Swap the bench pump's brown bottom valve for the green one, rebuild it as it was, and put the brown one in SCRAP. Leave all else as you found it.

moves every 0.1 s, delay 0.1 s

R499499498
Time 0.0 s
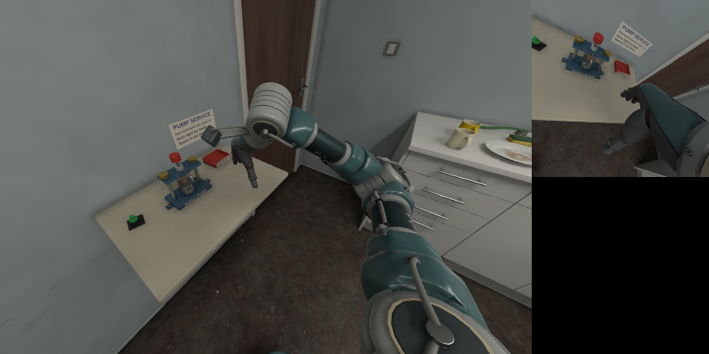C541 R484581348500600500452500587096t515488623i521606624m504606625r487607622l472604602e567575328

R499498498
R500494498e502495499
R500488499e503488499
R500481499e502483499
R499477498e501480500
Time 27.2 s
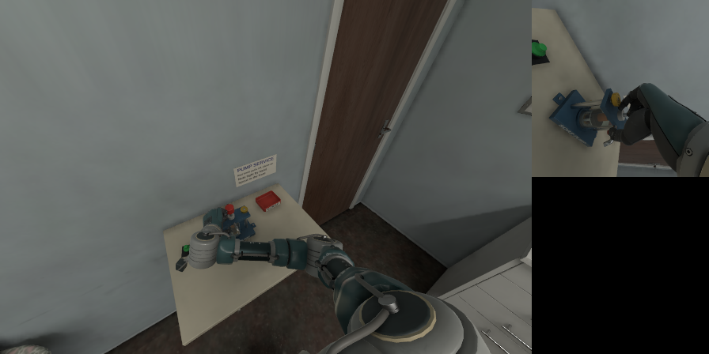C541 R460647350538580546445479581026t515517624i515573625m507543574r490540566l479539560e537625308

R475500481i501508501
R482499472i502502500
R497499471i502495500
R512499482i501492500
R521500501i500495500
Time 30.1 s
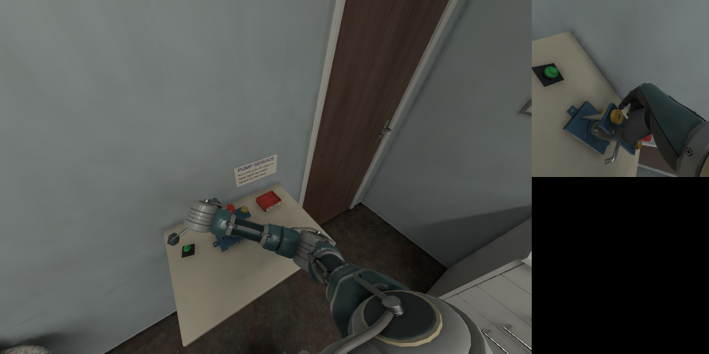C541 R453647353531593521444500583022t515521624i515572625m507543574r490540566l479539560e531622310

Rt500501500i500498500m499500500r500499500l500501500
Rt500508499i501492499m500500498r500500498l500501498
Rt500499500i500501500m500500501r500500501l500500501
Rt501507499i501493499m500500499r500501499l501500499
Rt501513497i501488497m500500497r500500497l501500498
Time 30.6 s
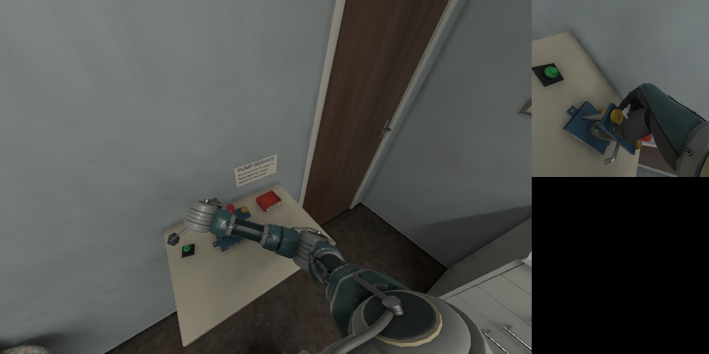C541 R453647353531593521444500583014t515526624i516567625m506543573r490540565l478540559e531622310

Rt501515496i501486496r500500497
R500498498t501515496i502485496m500500497r500500497l501500497
R500496498m500500497r500500497l500500498
Rm500500497l500500498
R499497499m500500497r500500497l500500498
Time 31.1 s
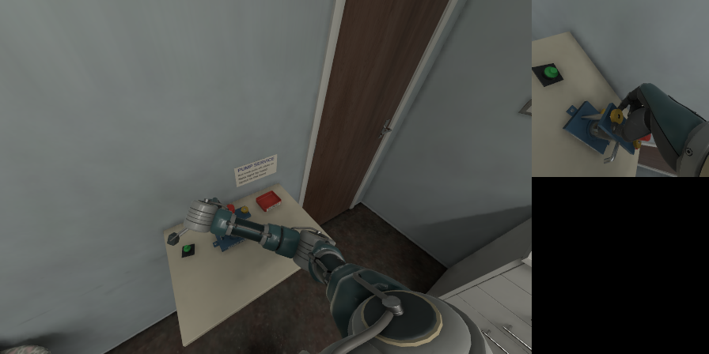C541 R454646353531593521444500583011t516528624i516565625m506543568r490540561l479540555e531622310

R499497499t501515496m500500497r500501497l500501498
R499496498
R500492498m500501497r500501498l500501498
R499488497
R494490492
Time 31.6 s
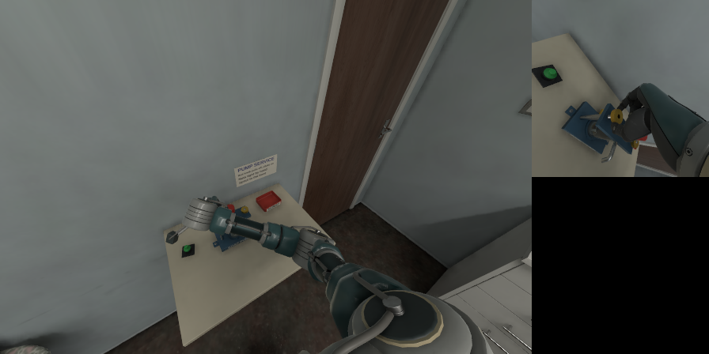C541 R453644353531593521444500583012t515528624i516566625m506544564r490541558l478541552e531622311

R488497485m500501499r500501499l500501499
R485510477
R484522472e491509489
R488534471r499501499
R493541472
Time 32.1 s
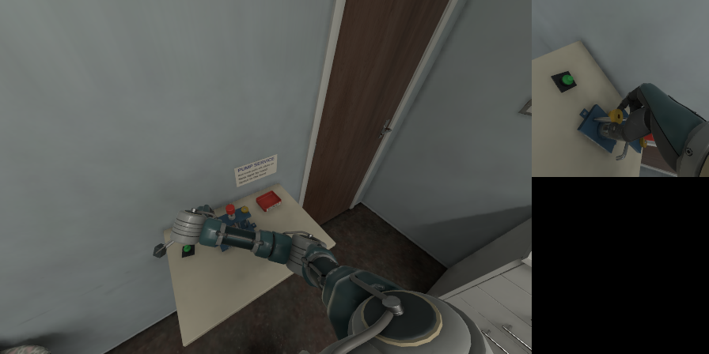C541 R447648343531593521444500583012t515528624i516566625m506545563r490542556l478542551e526624308

R498546477
R499548483
R499546489
R499542493e503507491
R500531497
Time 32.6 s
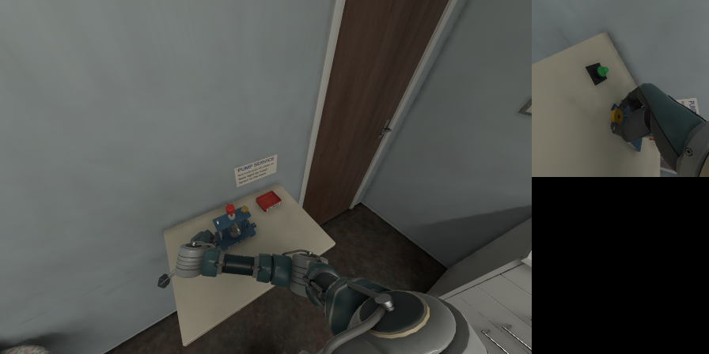C541 R446672335531593521444500583012t515528624i516566625m506545563r489543556l478542551e528631299

R501520499
R500511499
R499506498
R499503498
R500501499
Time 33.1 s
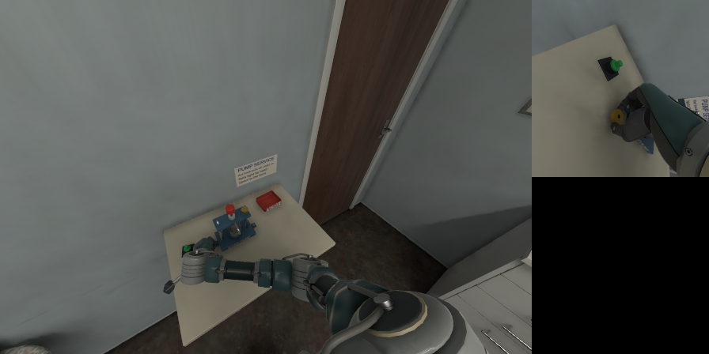C541 R446681335531593521443500582012t515528624i516566625m506545563r489543556l478542551e528633297

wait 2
R500500499t501507498i500492498
Rt500501500i500500501
R500499499t500499500i500501500
R500497499t500498500i501502500
R500489499t500498500
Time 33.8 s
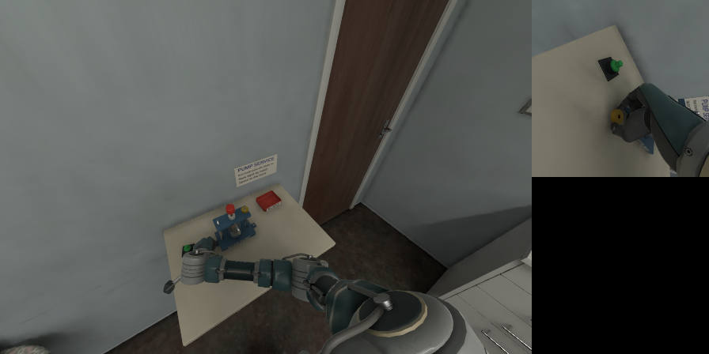C541 R446680335531593521443500582014t515527624i516567626m506545563r489543556l478542551e528633297

R500478499t500497500i500502500
R503464497t500492500i499508500m500499504r500500503l501498502
R508455496500501500500t500492500i499508500m500499506r500499504l500499503
R515450495499505504500i499507500r500498507l501498506e509494510
R523451495497510508500m500500506l500499503e515495507
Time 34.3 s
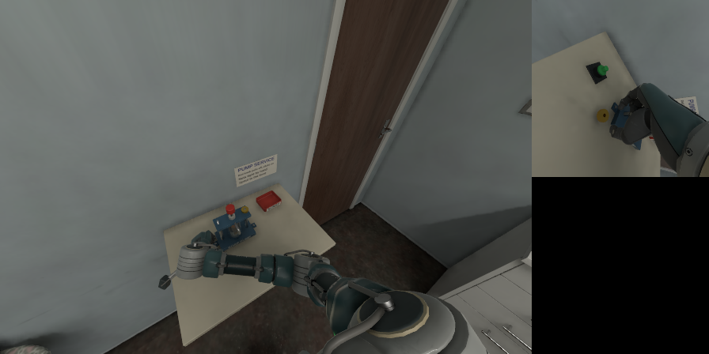C541 R448667334530593521444500583024t515520624i515574625m506544566r490542558l478541553e529631299

R531454498496513511500m500500506r500500504
R537458501495514512500r500500502l500500502
R540463509496514512500t500499500r500500502
R541467517496514512500
R538473527496514512500r500500502l501500502
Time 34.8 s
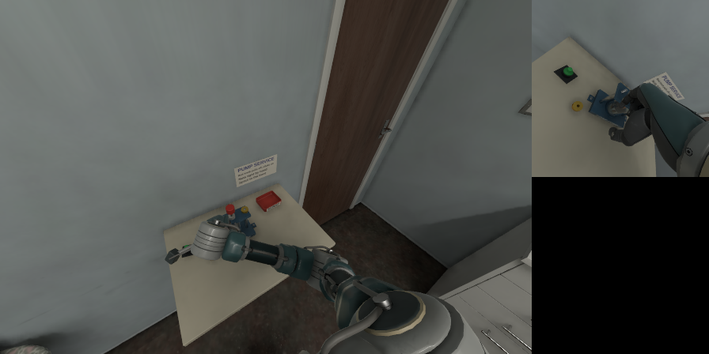C541 R463644334515598510463496593028t515517624i515577625m506544574r490541564l478540557e541630301

R534479535496514511500
R526488544496514511500e519492505
R519497548496513512500
R510506548496512511500
R504513542497510509500
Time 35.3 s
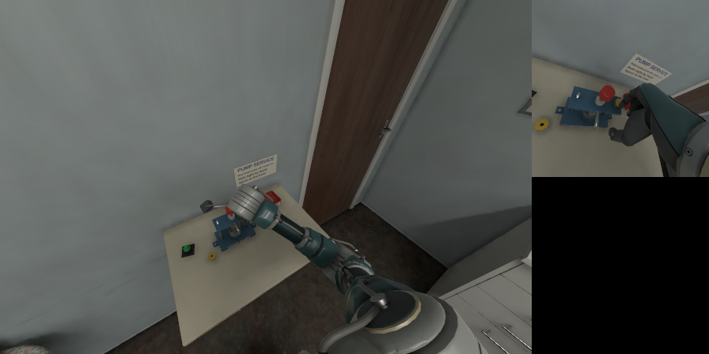C541 R478636354495600501488498599029t515516624i515577625m506544574r490541566l479540559e552627302

R499516528499506505500
R498516514
R499510503
hold
R499500498
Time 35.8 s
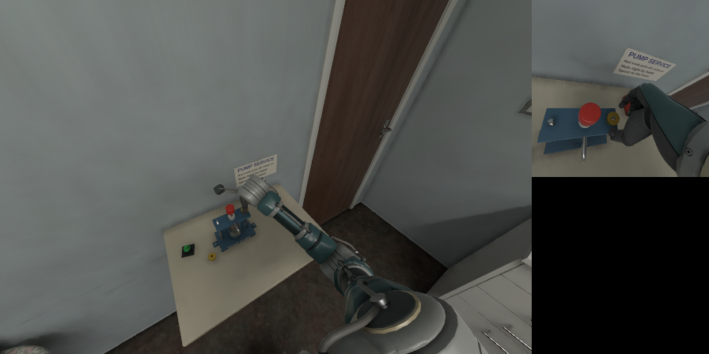C541 R479643367486599499497501600029t515516624i515577625m506544574r490541566l479540559e551627301

hold
hold
hold
hold
R499505499i500499500
R498510499t501505500i501494500r500500499
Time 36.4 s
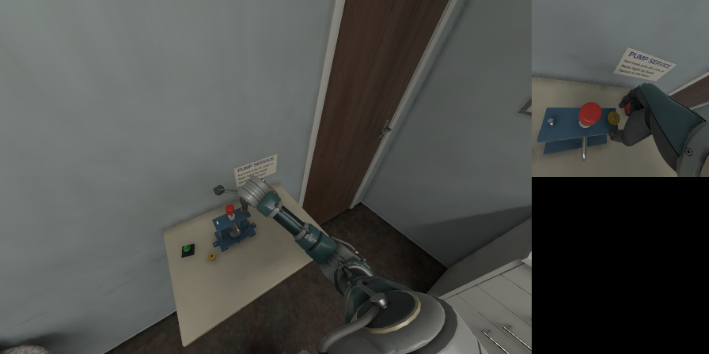C541 R478643367486599499497500600029t515516624i515577625m506544574r490541566l479540559e551627301

R497512499t500502500i500498500r500499500
R497510499t500504500i500497500
R498506499t501510499i501491498m500500498r500500498l500500498
Rt500501500i500498500m500500501r501500500l500499500
Ri500502500
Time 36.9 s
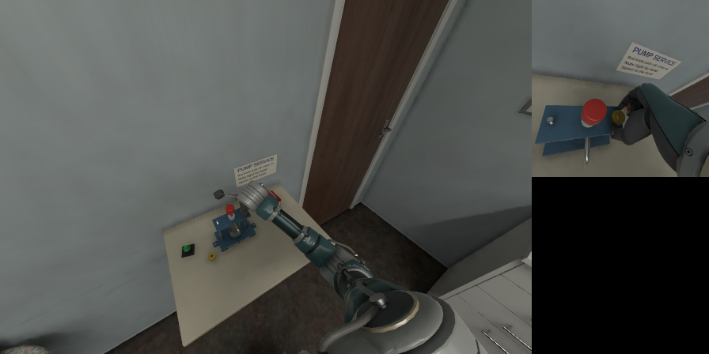C541 R478648367487599499497500600022t515521624i515572625m506544573r490540566l479540559e550629299

Rr500500501
Rt500501501i500499501
Rt500504500
Rt500505500i500496500
Rt500505500i500494500
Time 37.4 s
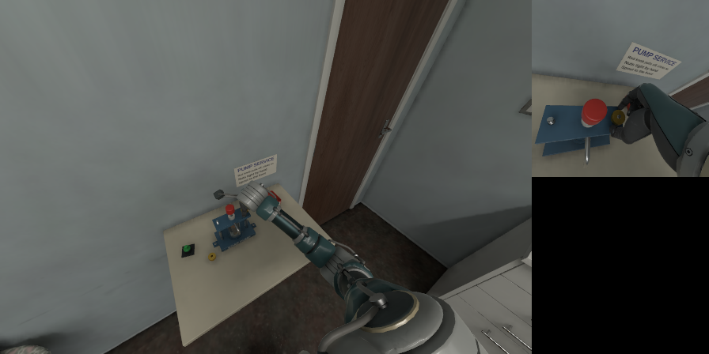C541 R478648367486599499497500600020t515522624i516571626m506544575r490540566l478539559e550629299

Ri500494499
Rt500503500i500495500
Rt500501500i500498500
Rt501511497i501488497m500500498r500500499l500501499
Rt502521493i503478492m500500497r500500497l501501498
Rt502528490i504472488l501501497
R499499499500498500500t503526490m500500497r500500497
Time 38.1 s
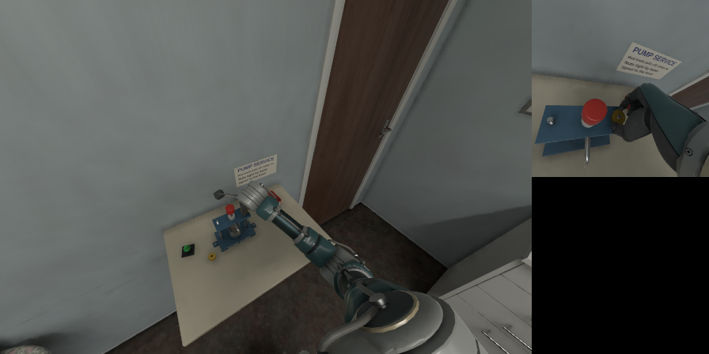C541 R478648367486599499497500600012t515528624i515565625m507544572r490540564l479539558e550629299

R499499499501486500500t503527490i504473489m500500497r500500497l501500498
R498499499501472500500m500500497r500500497l500500498
R499499500501465500500t506527491m500500497r500500497l500500498
R500499499501464501500
R500499499501464501500t503527490m500500497r500501497l500501498
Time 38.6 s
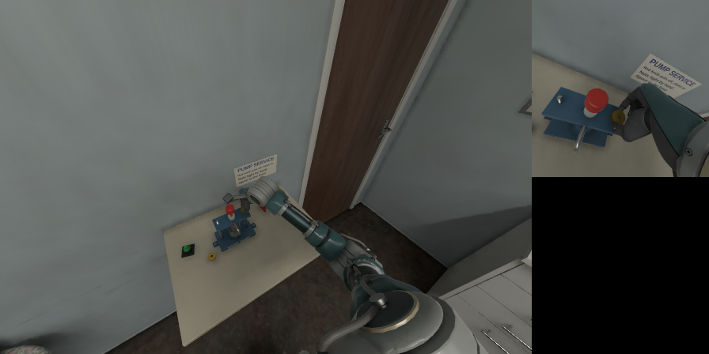C541 R477648367488599493453501588011t517528624i515565625m507544568r490540560l479540554e560623303

R499499499501464500500
R498499499501464500500t500527490m500500497l500501498
R498498499501467501500m500500497r500501498l500501498
R499498499501479501500
R499498498501491501500
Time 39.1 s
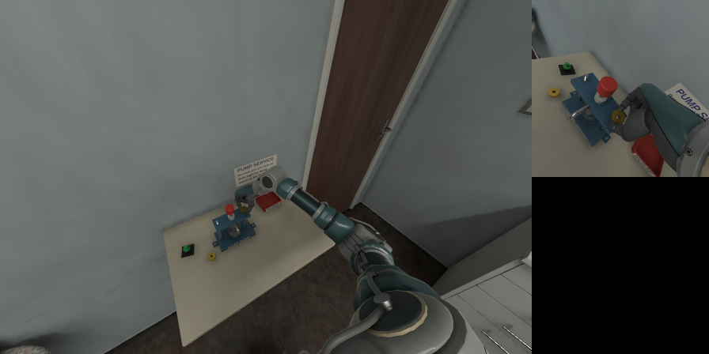C541 R478648367493599487414501551011t518528624i515564625m507544564r490541557l478541552e563616309

Rm500501499r499501499
hold
Rt499521493i503479493
Rt500507498i501493498m500499500r501500500
R499498499t500499500i500501500
R499497499t500499500i500501500
R500497498t500499500i500502500
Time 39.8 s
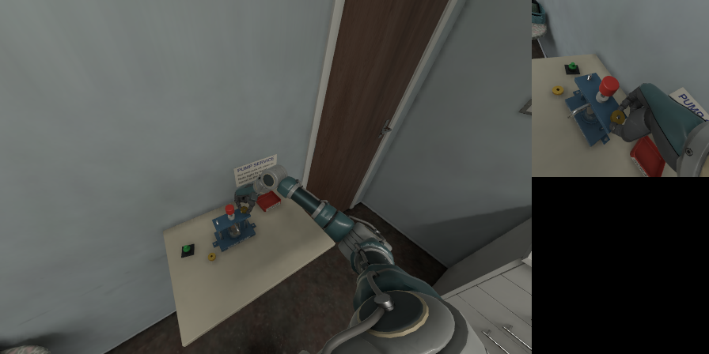C541 R478648367493599488412500548014t517526624i515566625m507544563r491542556l478542551e563615309

R502499494501501502500t500499500i500502500
R504502490502502506500t500495500i500505500m500500502r500499502l500499501
R507503485503504510500t499490500i500510500m500499506r499499502
R509504482504504512500i501510500r499499506l500498505
R508503483503503511500t499495500i501508499m500500506r499499504l500499504
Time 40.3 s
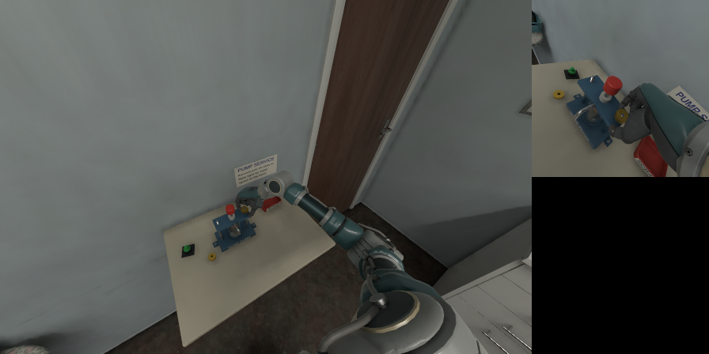C541 R479649362480598492415487551027t516518624i515577626m507543568r490541559l478540553e571618301

R505502488502503508500t499499500m499500506l501498504
R502501494501502504500t499500500i500501500r500500502l501499503
Rr500500502
R499499499i500498500r500500502
Ri500497500m500501501r500500502l500500502
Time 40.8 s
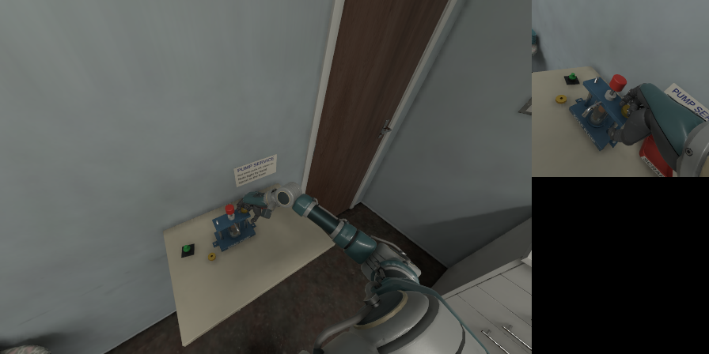C541 R480649359473596495418479553031t515516624i515581625m506543573r490540563l479539558e575619297

Rr500500502
Ri499497500r500500502
R501499497
R509500493
R517500491i500498500
R519500502
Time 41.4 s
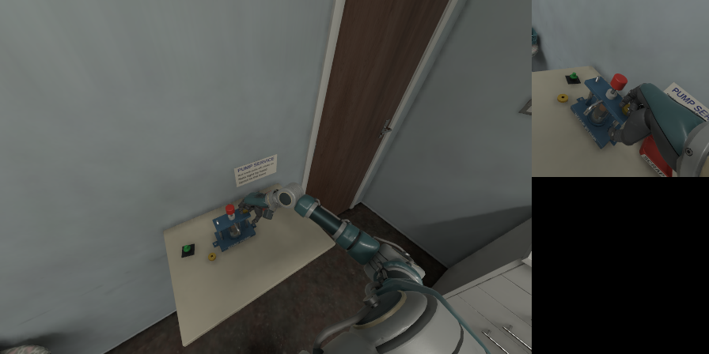C541 R484650357473596495418480553030t515516624i515578625m506544574r490540566l478539559e579618295

R515499517
R504499526
R494499527
R485499514i498508501
R480499498i498510501
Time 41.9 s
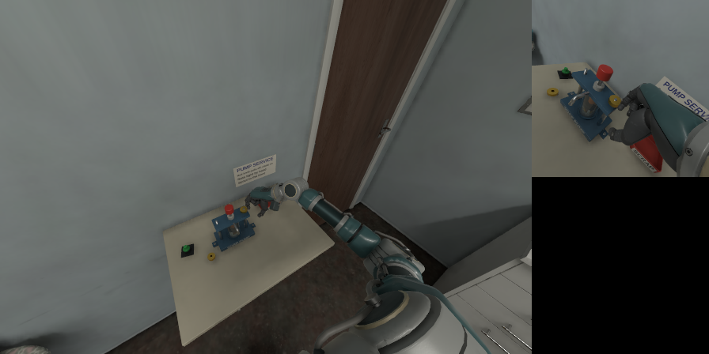C541 R486649367473596494418480553027t515516624i516572625m506544574r490540566l478539559e576617298

R483499481
R490498469
R502499469
R514499479i503492501
R519499500i502491500
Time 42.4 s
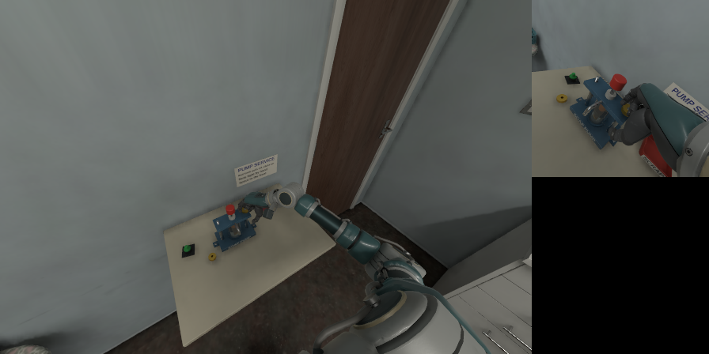C541 R483649358473596495418480553032t515516624i514584625m506544574r490540566l478539559e577618296

R515500518i501493500
R505500528
R494500527i498502500
R485499514i498507500
R480499498i498509501
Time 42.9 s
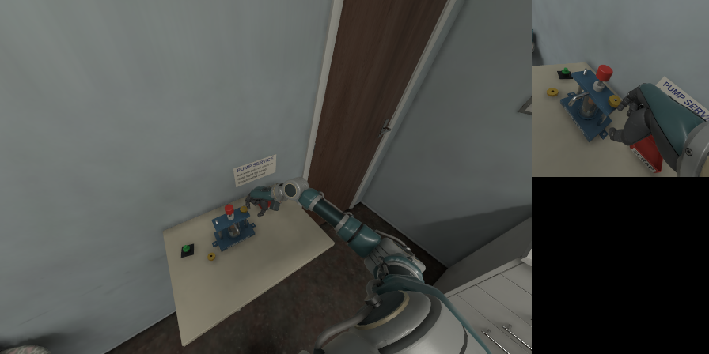C541 R486649367473596494418480553026t515516624i516570625m506544574r490540566l478539559e576616299

R483498480i499509501
R489498469
R501499468
R514499478i503492500
R519500499i502490499
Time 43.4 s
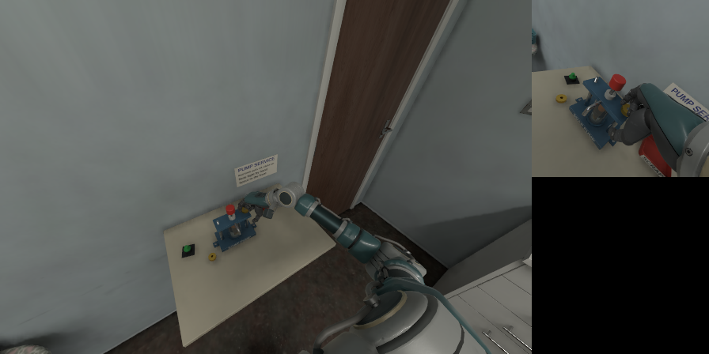C541 R483649358473596495418480553033t515516624i514586626m506544574r490540566l478539559e577618296

R516500517i501492499
R505500528i499497500
R495501528
R484500515i498506501
R480499498i498508501
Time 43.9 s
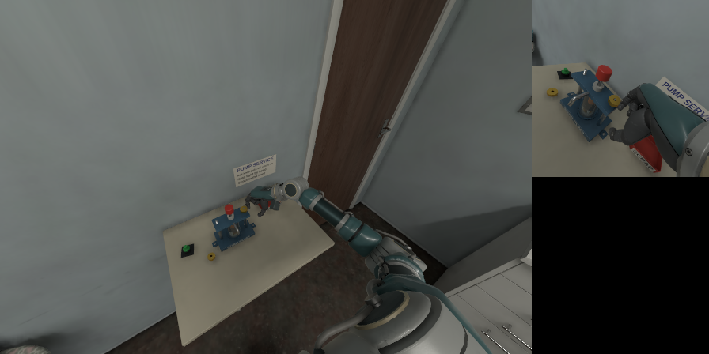C541 R486649367472596494418479553027t515516624i516573625m506544574r490540566l478539559e576616299

R483498480
R490498468i500504500
R502499469
R515499479i502492500
R519500499i501491499
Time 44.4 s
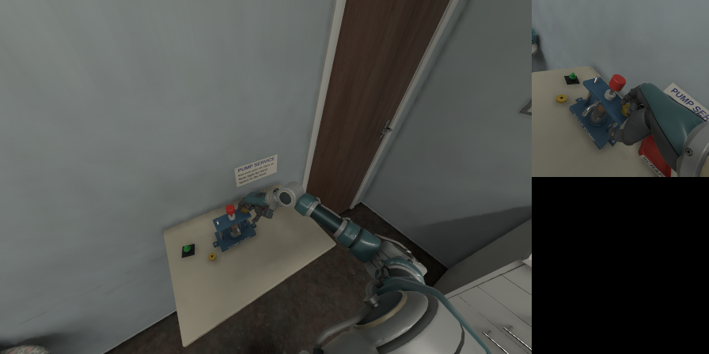C541 R484649357473596495418480553032t515516624i515584626m506544574r490540566l478539559e580616296

R516500517i501491499
R505500528
R495500528i499501500
R485499514i498506501
R480499498i498509502
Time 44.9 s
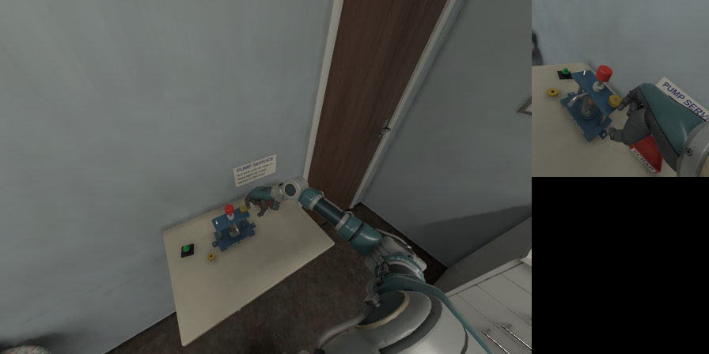C541 R486649367473596494418480553026t515516624i516571624m506544574r490540566l478539559e576615299

R484498480i499507501
R490499468i500505501
R502499468
R514499479i502491500
R519499499i501490500
